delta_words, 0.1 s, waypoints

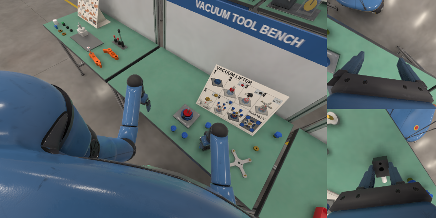R 249 805 236, 0 100 0, -96 0 -26, 40. L -140 731 460, 0 100 0, -92 0 39, 94. Base. Camera 851, 0 86 52, 100 0 0

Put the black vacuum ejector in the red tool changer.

R left 38 up 63 away 93 ccw 14 close 40 L up 1 B500500500
